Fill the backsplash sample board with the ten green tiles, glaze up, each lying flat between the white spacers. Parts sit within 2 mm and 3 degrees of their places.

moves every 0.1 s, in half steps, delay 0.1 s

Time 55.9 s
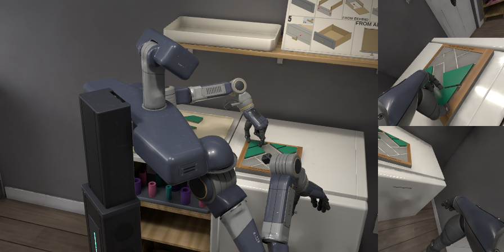C528 R583715527500600500585500553096t515488623i521606624m504606625r487607622l472604602e550714455 L565730660500600500423500564024t515480624i516427625m507455563r490457556l478458551e473682661

hold
Lt501492499i500509499
Lt500497500i500503500
Lt500501500i500499500
Lt500502500i501498500
Lt500504500i500497500
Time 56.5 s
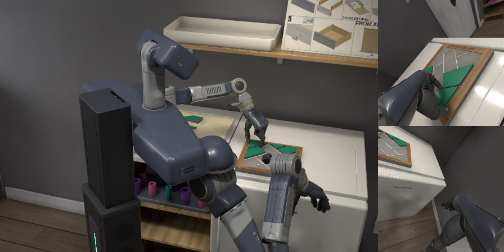C528 R583715527500600500585500553096t515488623i521606624m504606625r487607622l472604602e550714455 L566730660500600500423500564025t515481624i515426626m507455563r490457556l478458551e473682661

Li500498500
hold
Lt500503500
Lt500503500
L498490500t500503500
L496480500t500506500i500497500m500500501r500500501l500500501
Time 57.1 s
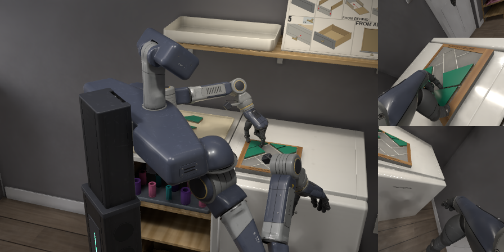C528 R583715527500600500585500553096t515488623i521606624m504606625r487607622l472604602e550714455 L565730660500600500423500564030t515484624i515423626m507455563r490457556l478458551e473682661

L484468504500498500500t500506501i500494500m500501505r500501502
L466462511500496500500i500494500m500502507r500502506l501502505e468480509
L439470522500494500500t500501500m500501507r500501504l500501504e444486512
L417482530500494500500m500500506l500501502e424500508
L407492535500494500500r500500502l501502503e420506504
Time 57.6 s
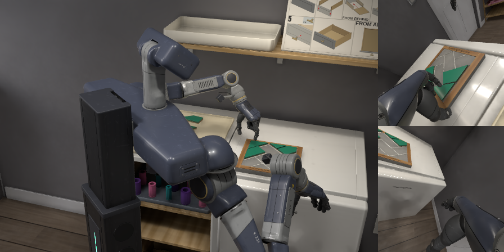C528 R583715527500600500585500553096t515488623i521606624m504606625r487607622l472604602e549713455 L556722664500600501421499562038t515490624i515417626m507457571r490459561l478460556e466678663

L403498535500492500500l501501503e416506498
L401500535500492500500m500500501r500500502l501501503e416508492
L401498537498494500500r500500502e424508488
L403498537498494500500r500500502l500500501e428506484
L403500535500494502500e433504482
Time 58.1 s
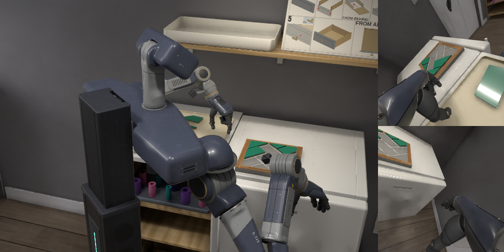C528 R583715528500600500585500553096t515488623i521606624m504606625r487607622l472604602e549714455 L529722674501600500417500556038t515489624i515417626m507457574r490459564l479462559e442680662

L401500535500494502500r500501501e435504478
L403498535500494500500r500501501e439504476
L403498537500494500500e445500476
L401500537500494502500e449496475
L401498535500494502500
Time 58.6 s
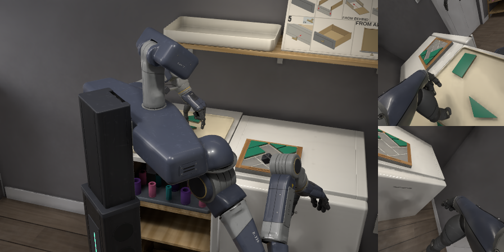C528 R583715528500600500585500553096t515488623i521606624m504606625r487607622l472604602e549713455 L502722685501600500414500551038t515489624i515417626m507457574r490460566l479461559e423682655

L403498535500494502500
L403498535500494500500
L403500535500492500500e469492481
L405504535500492502500e473488483
L411508533500494502500e482492487
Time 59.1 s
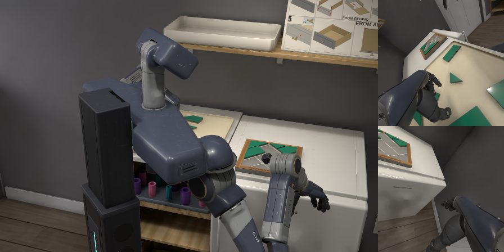C528 R583715528500600500585500553096t515488623i521606624m504606625r487607622l472604602e549713455 L475722695500600500411500545038t515489624i515417626m507457574r490460566l479461559e412681649

L429516524500494500500
L448524517500494500500
L470526509500494502500
L488522502500494502500
L496512500
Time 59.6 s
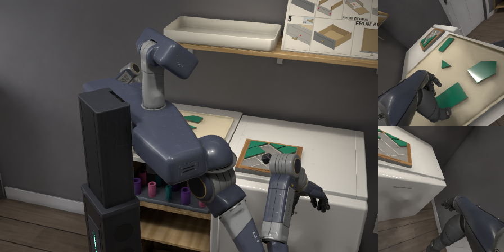C528 R583715528500600500585500553096t515488623i521606624m504606625r487607622l472604602e549713455 L460728701500600500408500540038t515489624i515417626m507457574r490460566l479461559e408682646

hold
hold
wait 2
L500508496
L502516496500498500500
L502520496
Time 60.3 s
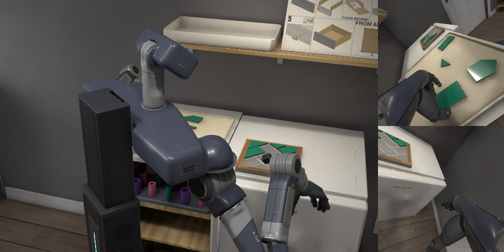C528 R583715528500600500585500553096t515488623i521606624m504606625r487607622l472604602e549713455 L460730701500600500408500539038t515489624i515417626m507457574r490460566l479461559e408683645

L500518498
L498514498
L498506498
L500502498
hold
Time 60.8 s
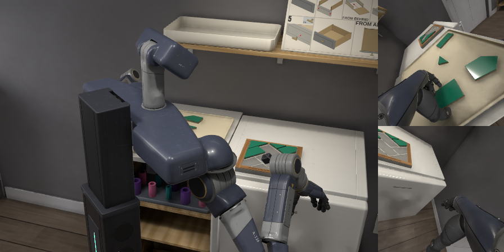C528 R583715528500600500585500553096t515488623i521606624m504606625r487607622l472604602e549713455 L460734701500600500407500538038t515489624i515417626m507457574r490460566l479461559e409686645

Lt500492500i500508500
Lt500488500i500512500
Lt500489500i500512500
Lt500499500i500502499
Lt501494499i501508498m500500499r500500499l500499499
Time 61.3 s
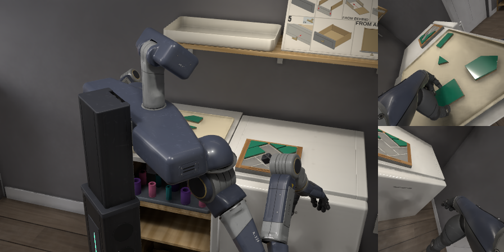C528 R583715528500600500585500553096t515488623i521606624m504606625r487607622l472604602e549713455 L460734701500600500407500538029t515484625i515423626m507457574r490460566l479461559e409686645

Lt501487498i501514497m500500497r500500497l501500497
L498494498t501484497i502516497l501499497
L498486496t501483497i502517497m500500497r500500497
L502474496502496500500m500500497r500500497l501500498e490486494
L508464492502488500500m500500497r500500497l500500498e486484494
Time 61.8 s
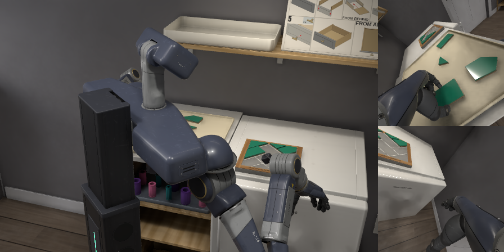C528 R583715528500600500585500553096t515488623i521606624m504606625r487607622l472604602e549713455 L460733701500600500407500538029t515483624i515424625m507457570r490460562l479460556e408686645

L520460483500484498500m500500497r500500497l500500498e482488487
L537462475500484498500
L555470464500484500500m500500497r500499497l500499498
L571482454500484500500
L582490446500484500500m500500497l500499498e496506494
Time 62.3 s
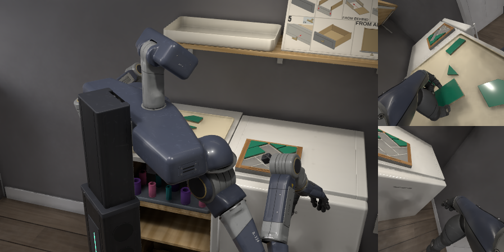C528 R583715528500600500585500553096t515488623i521606624m504606625r487607622l472604602e550713455 L470724695500600500403500524029t515483624i515424625m507456566r491460558l479460553e404683642

L588494443500484498500m500499498r499499499e500500500
L590498441500484498500
L590498441500484498500
L590498441500484498500m500499499r500499499l500499499e521498519
L590498441500484500500e527490527
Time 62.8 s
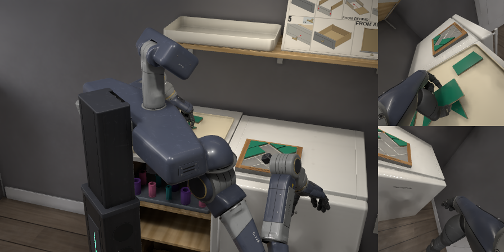C528 R583715528500600500585500553096t515488623i521606624m504606625r487607622l472604602e550713455 L495723679500600500400500508029t515483624i515424625m507456563r490459557l478459552e405685643

L590498441500484500500e535486533
L592498441500484498500e541484537
L590498441500484498500e551482541
L590498441500484498500e567480544
L590496441500484498500
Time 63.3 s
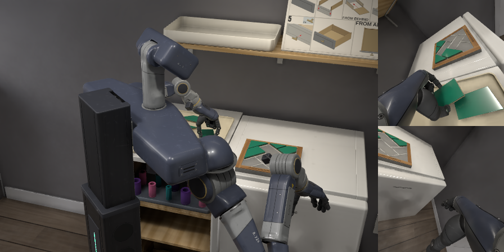C528 R583715528500600500585500553096t515488623i521606624m504606625r487607622l472604602e549714455 L521723663500600500400500493029t515483624i515424625m507455562r490458556l478458551e416680652

L590498441500484498500
L590498443500484500500
L590498441500484500500
L590498441500482498500e613490521
L590496441500482498500e614486513
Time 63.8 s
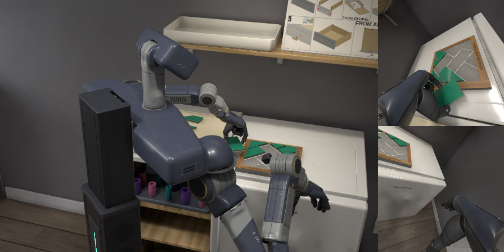C528 R583715528500600500585500553096t515488623i521606624m504606625r487607622l472604602e550713455 L547724647499600500402499478029t515483624i515424625m507455562r490458556l478458551e442677663

L586498443500484498500e618492501
L584500446500484498500e614498491
L577500450500484500500e606498483
L563504458500484500500e587498479
L545508471500484498500
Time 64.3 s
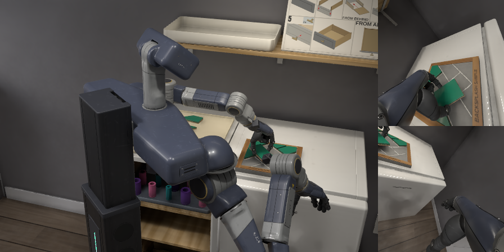C528 R583715527500600500585500553096t515488623i521606624m504606625r487607622l472604602e550713455 L570724632499600500407499463029t515483624i515424625m507455562r490458556l478458551e474675662

L525512481500484498500
L510510492500488498500
L502502498
hold
hold
hold
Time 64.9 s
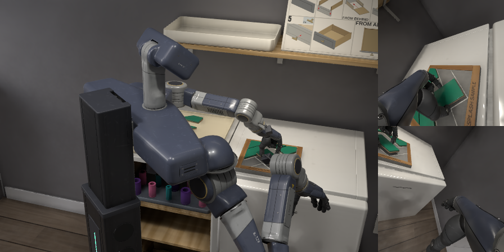C528 R583715527500600500585500553096t515488623i521606624m504606625r487607622l472604602e549714455 L575726629500600500411500454029t515483624i515424625m507455562r490458556l478458551e484676658

L496508500500498504500
L496516500500498506500
L498516498
L498512498
hold
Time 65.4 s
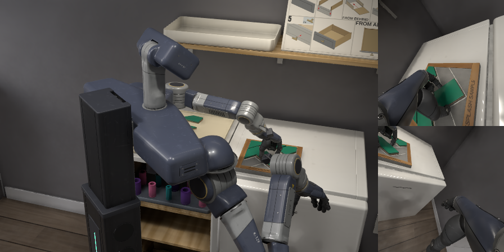C528 R583715527500600500585500553096t515488623i521606624m504606625r487607622l472604602e549714455 L575730628498600500412498453029t515483624i515424625m507455562r490458556l478458551e485677658

L496500500
hold
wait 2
L496500502
hold
hold
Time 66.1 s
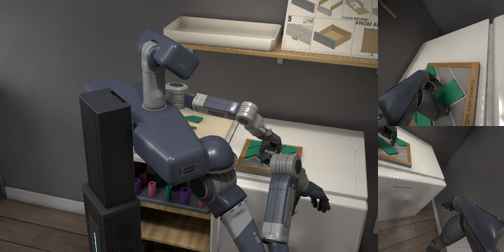C528 R583715527500600500585500553096t515488623i521606624m504606625r487607622l472604602e549714455 L575730629498600500412498453029t515483624i516424625m507455562r490458556l478458551e485677658

hold
Lt500492499i500508499
Lt500499500i500500501
Lt500501500i500498500
Lt500502500i500497500
Lt500503500i500497500
Li500497500
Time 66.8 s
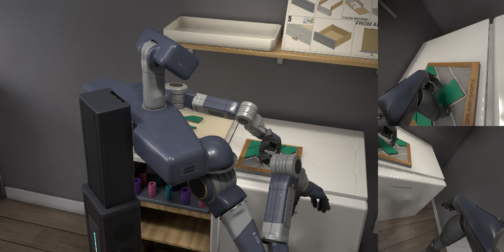C528 R583715527500600500585500553096t515488623i521606624m504606625r487607622l472604602e549714455 L575730629498600500412498453033t515486624i516422625m507455562r490458556l478458551e484677658

hold
Li500496500
hold
hold
L500496500
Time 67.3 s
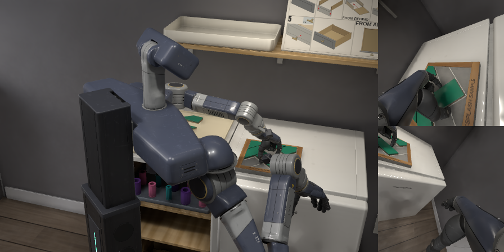C528 R583715527500600500585500553096t515488623i521606624m504606625r487607622l472604602e549714455 L575730629498600500412498453036t515488624i516420625m507455562r490458556l478458551e484677658

L500486500
L492474504500498500500t500499500i499501500m500501502r500501502l500501501
L480464515m500502507r500501504l500502504e484478508
L463466531500496500500m500502507r500503504l501503504e460478517
L443476550500496500500i500501500m500501507r500501506l501501505e437488522
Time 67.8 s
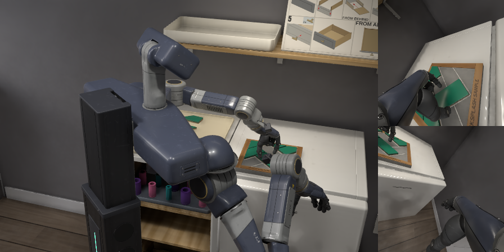C528 R583715527500600500585500553096t515488623i521606624m504606625r487607622l472604602e549713455 L572724631498600500412498452034t515487624i515419625m507457567r490459559l478460553e483675659

L430488562500496500500m500500505e417496522
L424494568500494500500r500499503l500500503
L424498568m500499502r500500502
L424500568500496500500r500500502l500500502e402508505
L422498568500494500500r500500502e402500499
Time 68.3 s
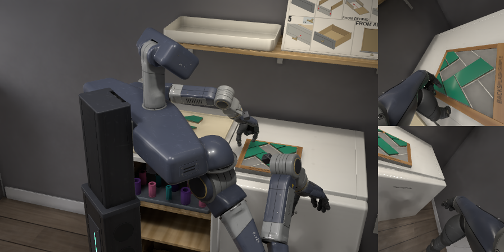C528 R583715528500600500585500553096t515488623i521606624m504606625r487607622l472604602e549713455 L553722649498600500414498448034t515487624i515420625m507457573r490460564l478461558e460674664

L422498568500496500500e410500491
L424498568500496500500e414506484
L424500570500494500500e419502480
L424500568
L422498568500496500500
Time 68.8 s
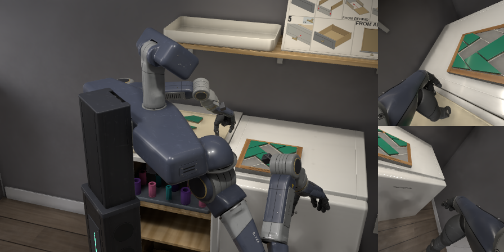C528 R583715528500600500585500553096t515488623i521606624m504606625r487607622l472604602e549714455 L532722669498600500417499444034t515487624i515420625m507456574r490460566l478461559e434675661

L422498568500494500500e431502470
L424498568
L424498568502496500500
L424498568502494500500
L424502566500494500500e465506475
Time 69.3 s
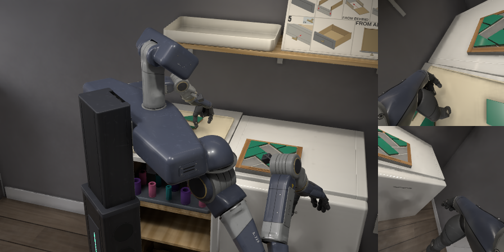C528 R583715528500600500585500553096t515488623i521606624m504606625r487607622l472604602e549713455 L511722688499600500419499441034t515487624i515420625m507456574r490460566l478461559e416677653

L428506564500496500500e469504477
L438512556500496500500e479510483
L451522541500496500500e484516484
L467526527500496500500e492516490
L484524512500494500500e496512494
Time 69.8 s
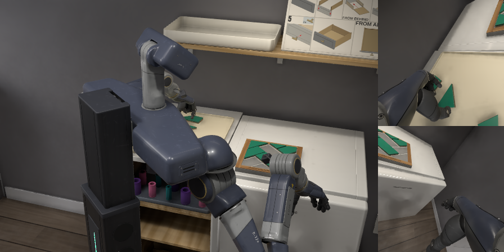C528 R583715528500600500585500553096t515488623i521606624m504606625r487607622l472604602e549714455 L495726704499600500422499438034t515487624i515420625m507456574r490460566l478461559e409680647

L494516504
L498506498502498500500
hold
hold
hold
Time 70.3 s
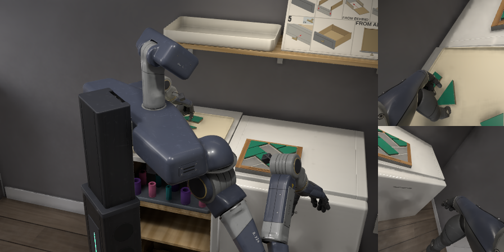C528 R583715528500600500585500553096t515488623i521606624m504606625r487607622l472604602e550713455 L493729705499600500424500436034t515487624i515420625m507456574r490460566l478461559e408682646

L502508498
L502518498500500498500
L502522498
L500518498
L500512498
